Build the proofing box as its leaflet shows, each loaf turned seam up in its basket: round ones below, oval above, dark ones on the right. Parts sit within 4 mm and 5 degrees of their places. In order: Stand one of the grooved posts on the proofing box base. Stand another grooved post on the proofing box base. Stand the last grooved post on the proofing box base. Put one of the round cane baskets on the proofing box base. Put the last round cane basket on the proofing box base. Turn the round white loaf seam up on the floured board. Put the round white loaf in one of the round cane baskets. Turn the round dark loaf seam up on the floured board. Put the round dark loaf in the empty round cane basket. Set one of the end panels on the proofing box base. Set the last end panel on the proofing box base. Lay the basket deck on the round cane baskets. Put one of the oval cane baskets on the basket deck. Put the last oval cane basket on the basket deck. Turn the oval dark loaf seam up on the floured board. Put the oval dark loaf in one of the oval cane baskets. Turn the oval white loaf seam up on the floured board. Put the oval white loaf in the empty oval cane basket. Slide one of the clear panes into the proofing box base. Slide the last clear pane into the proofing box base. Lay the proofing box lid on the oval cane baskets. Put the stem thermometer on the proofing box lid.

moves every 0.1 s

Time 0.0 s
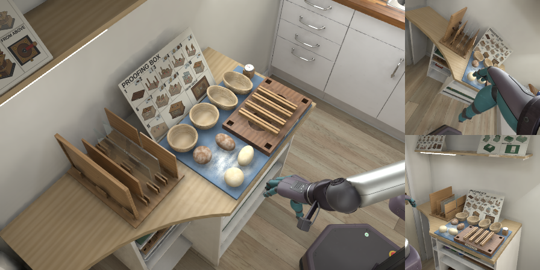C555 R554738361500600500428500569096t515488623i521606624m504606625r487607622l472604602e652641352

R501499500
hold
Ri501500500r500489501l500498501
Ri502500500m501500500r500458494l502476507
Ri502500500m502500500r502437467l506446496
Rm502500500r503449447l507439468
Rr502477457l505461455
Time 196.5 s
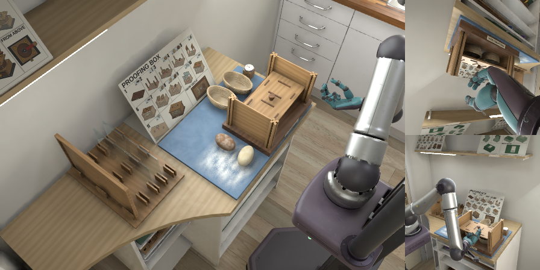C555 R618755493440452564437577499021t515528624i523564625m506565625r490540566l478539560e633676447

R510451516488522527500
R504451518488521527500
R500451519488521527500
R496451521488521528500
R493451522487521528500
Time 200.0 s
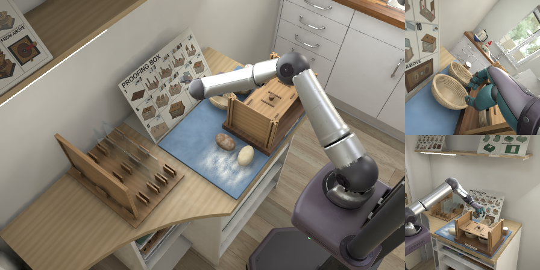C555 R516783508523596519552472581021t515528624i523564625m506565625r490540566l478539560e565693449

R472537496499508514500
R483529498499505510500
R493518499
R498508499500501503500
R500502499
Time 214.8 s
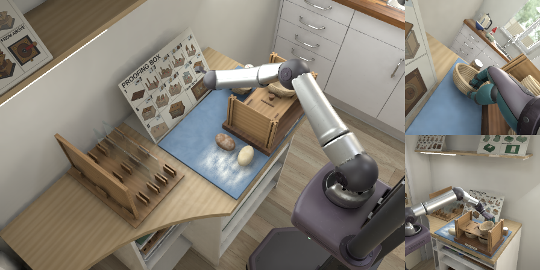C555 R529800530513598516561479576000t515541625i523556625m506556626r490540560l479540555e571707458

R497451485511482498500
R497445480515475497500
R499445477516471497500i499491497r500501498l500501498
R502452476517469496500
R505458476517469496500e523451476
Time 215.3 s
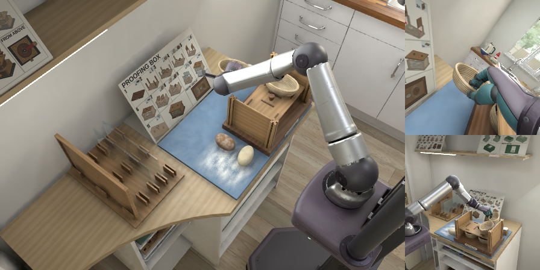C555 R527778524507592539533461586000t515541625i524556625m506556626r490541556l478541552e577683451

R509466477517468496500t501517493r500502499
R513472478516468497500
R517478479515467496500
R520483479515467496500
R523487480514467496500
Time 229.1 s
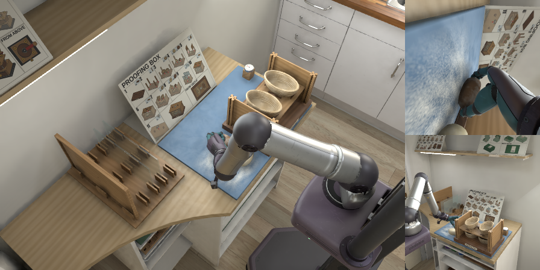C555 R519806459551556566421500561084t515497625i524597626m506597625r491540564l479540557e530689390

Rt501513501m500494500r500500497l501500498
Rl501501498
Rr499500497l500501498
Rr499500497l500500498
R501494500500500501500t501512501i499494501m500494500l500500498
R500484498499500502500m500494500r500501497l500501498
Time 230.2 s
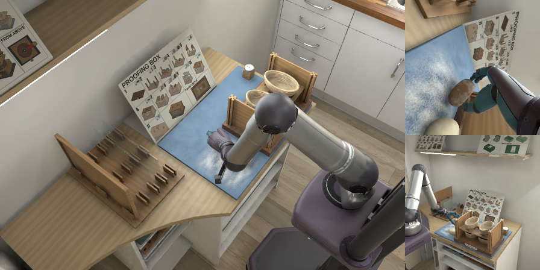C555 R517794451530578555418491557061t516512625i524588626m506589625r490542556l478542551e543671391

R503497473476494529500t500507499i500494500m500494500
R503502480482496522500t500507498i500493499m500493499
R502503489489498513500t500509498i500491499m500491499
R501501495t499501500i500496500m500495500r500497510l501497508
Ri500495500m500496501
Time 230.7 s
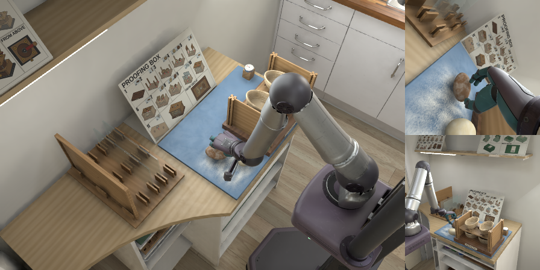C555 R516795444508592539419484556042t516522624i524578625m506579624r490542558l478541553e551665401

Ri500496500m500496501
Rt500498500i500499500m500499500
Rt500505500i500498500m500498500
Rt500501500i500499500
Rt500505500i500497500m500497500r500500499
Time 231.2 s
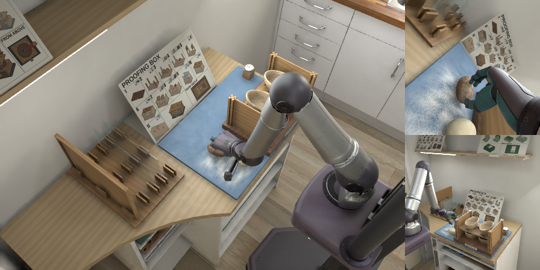C555 R516795444508592539419484556039t515521624i524575625m506576625r490540566l479539559e552665402

Rt500498500i500499500m500499500r500500501
R501499500501500500500t500491500i500507500m500506500
R499498500503499497500t500478500i500520500m500519500r500500501
R498496499506497494500t500470499i500530499m500529500
R496495499508496492500t500475499i500524499m500524500
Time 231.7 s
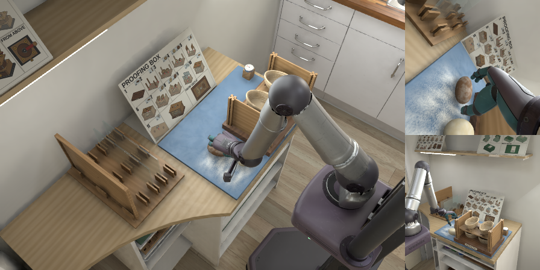C555 R516794444511590543417484554087t515496625i524599626m506598626r490540566l479539559e551665400

R496495499510496491500
R496495500510496491500
R496495500510496491500
R497496499510496491500t500499500
R497498499510496491500
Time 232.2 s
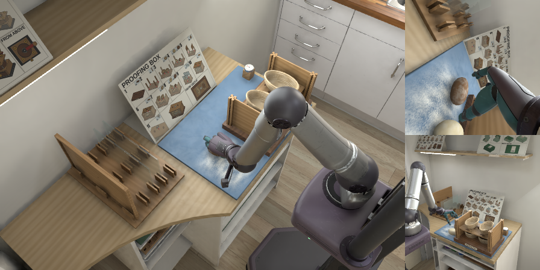C555 R514792444519581556412488547096t515488623i524604625m506606625r490540566l479539559e547666392

R496500499509496491500
R496502500509496491500
R497504500509496492500
R497505500509496492500
R497505499509496492500
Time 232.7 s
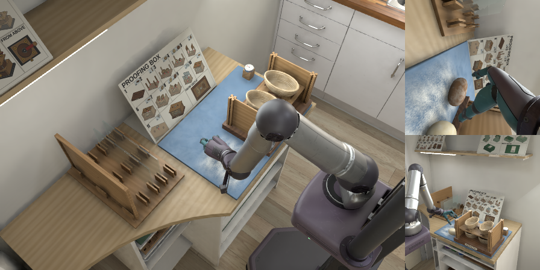C555 R512793445524571566409493541096t515488623i524604625m506606625r490540566l479539559e543671386

R498505500508497492500
R497505499508497492500
R498504500508497493500
R498504499508497493500
R498504500507497494500
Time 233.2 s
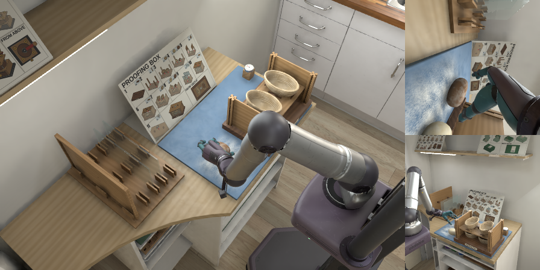C555 R511795445528559576407498536096t515488623i524604625m506606625r490540566l479539559e538676381

R499503500505498496500
hold
hold
hold
hold
R503506504500497500500
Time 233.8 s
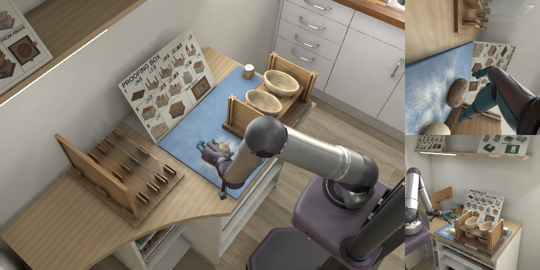C555 R510795445528556578406500535096t515488623i524604625m506606625r490540566l479539559e536678379

R505513509500494500500
R507519513500493500500
R507521514500494500500
R506521512
R505518511
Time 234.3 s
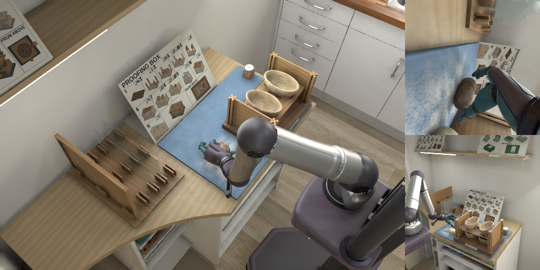C555 R512803450523556580404500527096t515488623i524604625m506606625r490540566l479539559e532685383

R503512507
hold
hold
R502500501
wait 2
Rt500511502i500488501m500489500
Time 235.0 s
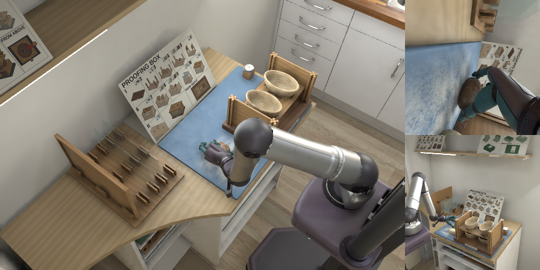C555 R512806452523556580404500527096t515488623i524604625m506606625r490540566l479539559e531688385

hold
Rt500513501i500489500m500489500
Rt500499500i500505500m500488500
Rt500503501i500499500m500499500
Rt500508502i499495501m500499500r500501498l500500499
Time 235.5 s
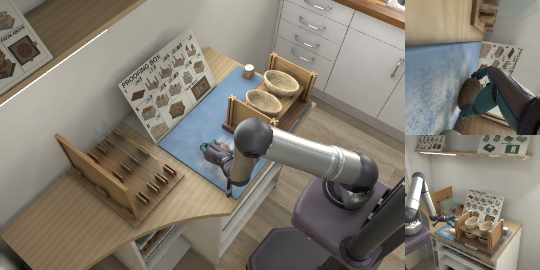C555 R512806452523556580404500527088t515492624i524599626m506593626r490540566l479539559e531688385

Rt500517502i499492500m500499499r500500497l500500497
Rm500496500r500500497
R501499500i500494501m500495500r500500497
Rt501512501i500493501m500493500r500500497l501501498
Rt501511501r500500497l501501498
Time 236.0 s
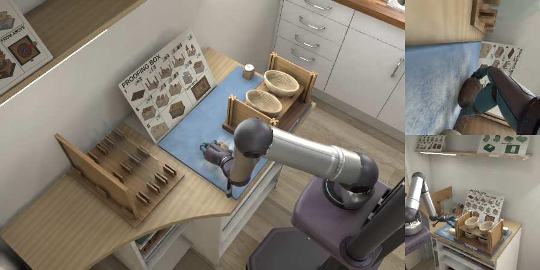C555 R512806451523556580404500527081t515498625i524595626m506594625r490540562l479540555e531688385

Rr500500497l501501498
Rt500512501i499493500m500493500r500500497l500500498
hold
R501497500r500501498l500500498
R502492500
R502488500
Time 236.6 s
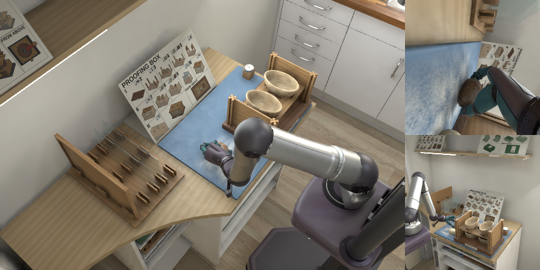C555 R512805451523556580404500527078t515500625i524592626m506592625r490541558l479540552e531688385

R502486500t500512501i500494501m500494500r499501499l500501499
R501488500
R501492500t499510500i500493500r499501499
hold
hold
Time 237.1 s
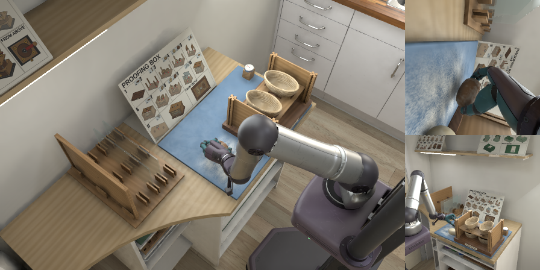C555 R512801451523556580404500527073t515502625i524591626m507590626r490542557l478541551e533684384

Rt500511500i499493500m500494499r500501499
hold
Rt500512500i499492500m500493499
hold
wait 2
R503494497496500503500
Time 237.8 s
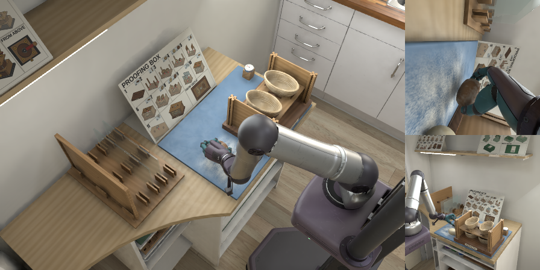C555 R512801451523556580404500527070t516503625i524589625m507588625r490543556l478541551e533684384

R505490495492500507500
R507483491486501512500t499513500i500492501m499493500
R508480489481501516500
R508480487477501518500
R508482487474501519500
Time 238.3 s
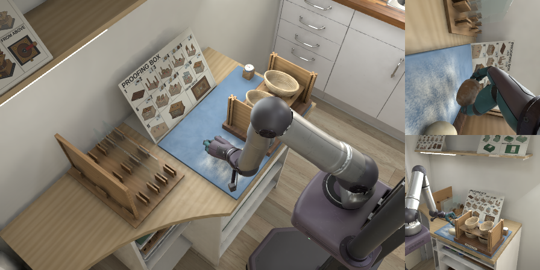C555 R514796448513573567405490529069t515504625i524588626m506587625r490543556l478541551e542672392

R506487487473502519500
R505491488472502518500
R504494489472502517500
R503496490471502517500
R503498490471502516500
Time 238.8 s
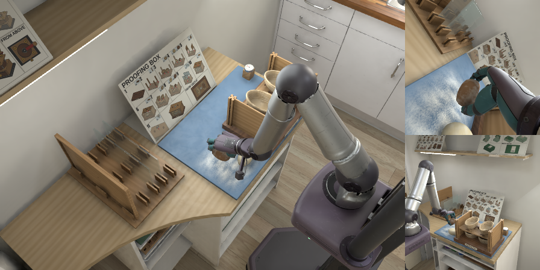C555 R515794441494594533409481537068t515504625i524587626m506587625r490543556l478541551e557663410

R503499489470502516500
R504500488470502515500
R504500487469502514500
R506502484468501512500
R509504481468501511500
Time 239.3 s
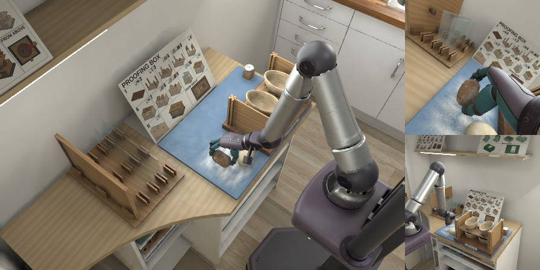C555 R515794435475597492414482548068t514504625i524587626m506587625r490543556l478541551e573664431

R512508476468502510500
R515511471468502509500
R515515469470502507500
R514518471474502506500e537547545
R510520479482501504500e524543535
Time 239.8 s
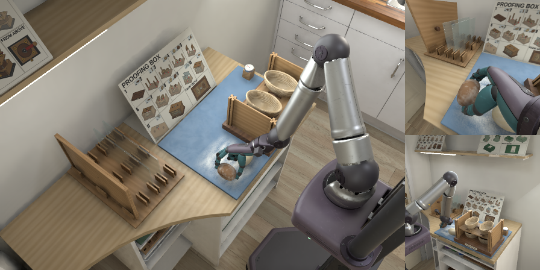C555 R521799422465582454417496556067t514504625i524587626m506587625r490543556l478541551e590678452

R506519487489501502500t502512500i498494500e512534524
R503513494
hold
hold
hold
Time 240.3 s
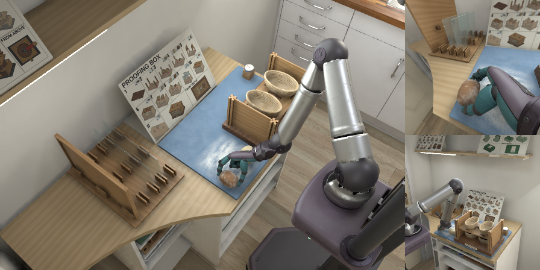C555 R522804419464576447417500556067t515505625i523587626m505587625r490543556l478541551e593687458

hold
hold
hold
R500499499
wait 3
R501500499t500509500i500495500m501496500
Rt500503500i500498500m500499500
Rt500499500i500501500m500501500
Rt500497500i500503500m500503500
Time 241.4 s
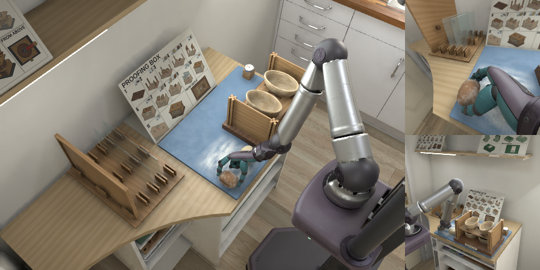C555 R522804419464577447417500556069t514504625i523588626m505588626r490543556l478541551e593687458

Rt500495500i500505500m500505500
Rt501484498i500512500m500520499r500500503l500500503
Rt501485498i500512500m501517500r500499504l500499503
Rt501491498i500509498m501511499r500498507l501498506
Ri500505499r500499504
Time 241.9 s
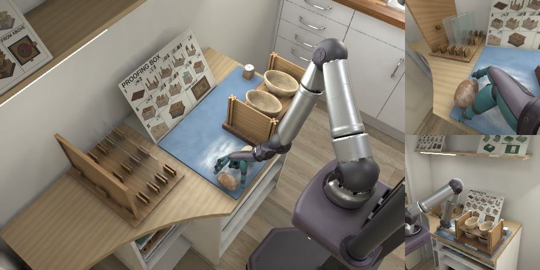C555 R522804419464576447417500556096t515487623i523601626m506607625r490541560l478540555e593687458

Rt500501500r500501503l500500503
Rr500500502l500500502
Rr500500502l500500502
Ri500501500
Rr500499501
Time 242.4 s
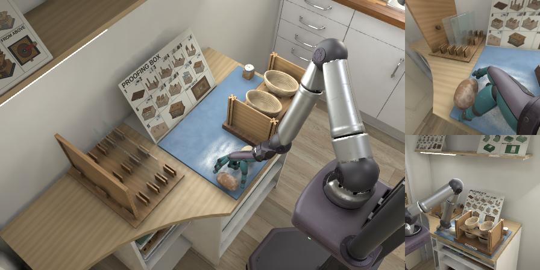C555 R522804419464577447417500556096t515488623i524606624m506606625r490541565l478539559e593687458

Rr500499501
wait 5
R501498500
R503494502
R505488505
R507482509
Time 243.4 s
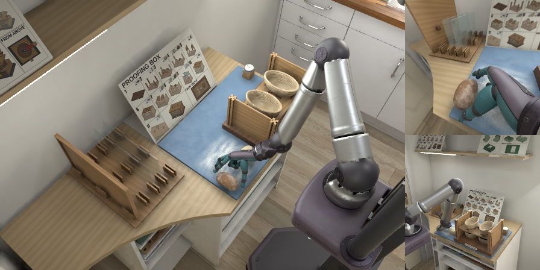C555 R522803419464576447417500556096t515488623i524606624m506606625r490540566l478539559e594686457

R508478511
R508479510
R507483507
R505490504
hold
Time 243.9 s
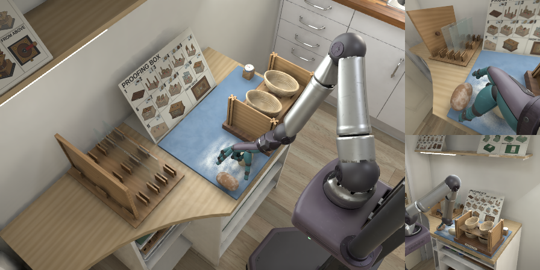C555 R525795423464577447418500557096t515488623i524606624m506606625r490540566l478539559e603679454

hold
R501499500
hold
hold
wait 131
R491494500505500498500
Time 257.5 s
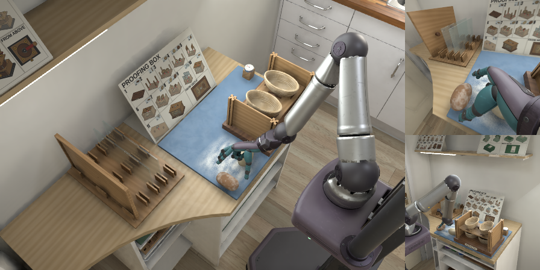C555 R525795424464577447418500557096t515488623i524606624m506606625r490540566l478539559e603679454

R481487501510501496500
R466478502517501494500
R458473502522502492500
R458472501526503490500e436449419
R464474499529503488500e443456413
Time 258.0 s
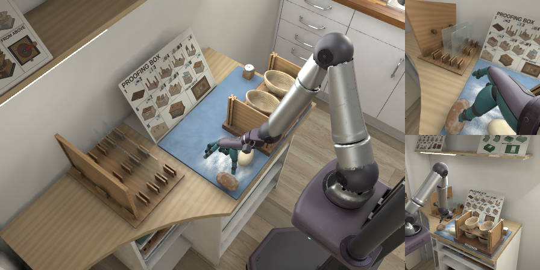C555 R513788425470589466418494557096t515488623i524606624m506606625r490540566l478539559e584663435

R475479497531504487500e452467413
R487486495532504486500e459477417
R497492493532504485500e464487424
R504496491532504483500e467494430
R507498489531504480500e470500433
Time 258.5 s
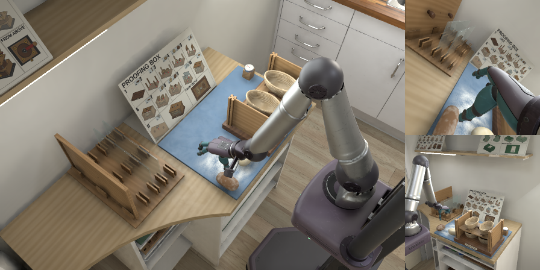C555 R507783425487599510419484557096t515488623i524606624m506606625r490540566l478539559e568654403

R509499487530504478500e472505437
R508499483529504476500e473510443
R508500480528505474500
R508504478527505473500
R507510476526505472500
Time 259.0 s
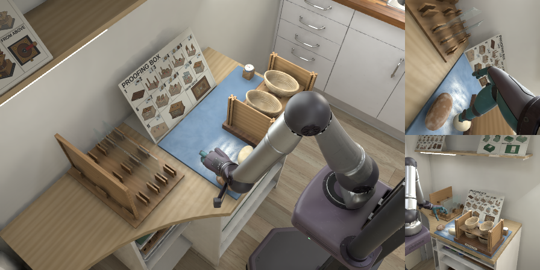C555 R510782420518586548418487555096t515488623i524606624m506606625r490540566l478539559e557658381

R506516474525505472500
R505522473525504473500
R505526474524504474500
R506529476522504476500
R506528483517503481500
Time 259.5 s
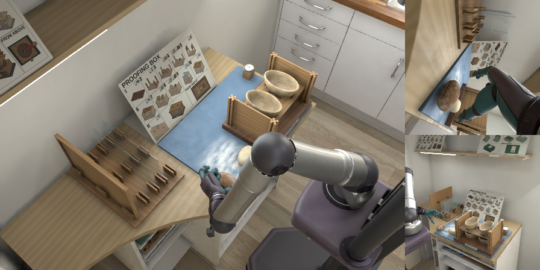C555 R513790410548552571418497557096t515488623i524606624m506606625r490540566l478539559e539677367

R507524492512502487500
R506516498507501493500
R505509501
hold
hold
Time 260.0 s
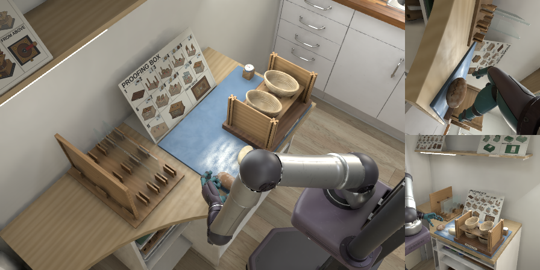C555 R515796408555537575419500559096t515488623i524606624m506606625r490540566l478539559e533688362

hold
hold
R501499500
hold
hold
hold
hold
hold
hold
hold
hold
R502499500
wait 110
R502500501
R505505505
R509511509499501501500
R512516513
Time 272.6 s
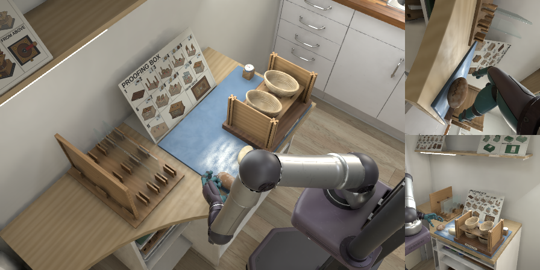C555 R516797410555538575419500559096t515488623i524606624m506606625r490540566l478539559e533689362

R513519514
R512519513
R510516511
R507510507
hold
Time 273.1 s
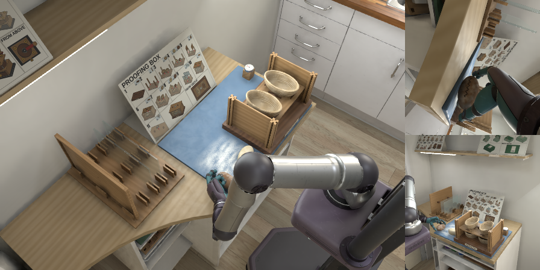C555 R520804415555538574420500559096t515488623i524606624m506606625r490540566l478539559e530694364

hold
hold
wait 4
Rt500502501i500499501m500498501
Rt500518501i500488501m500487500
Rt500517501i500487501
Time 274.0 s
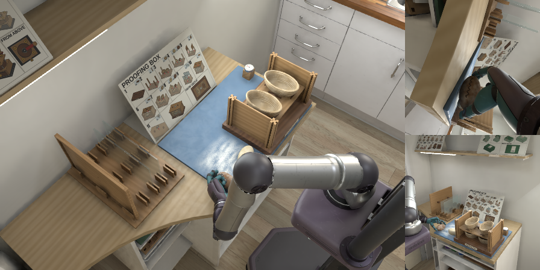C555 R520805415555539574420500559088t515496624i524600625m506599625r490540566l478539559e530695364

Rm500489499
Rt500502501i499498501m500499500
Rt499505502i499494502m500496501r500500499l501500499
Rt499511502i499492502m500494501r500500497l501500497
Rt500514501
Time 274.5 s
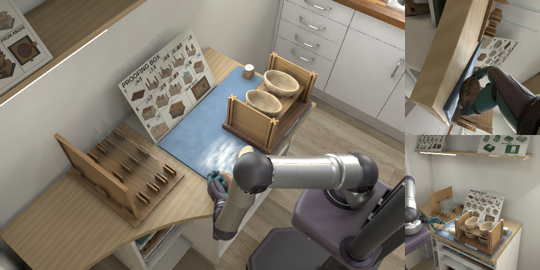C555 R520805415555539574420500559084t515498625i524598626m506596626r490540564l479539558e530695364

Rr500500497
Rt501511501i499493501r500500497l500500498
Ri499492501m500494500l500500498
Rt500510501i499491501m500493500r500500497l500501498
hold
R502497500498500501500r500501497l500501498e503495498
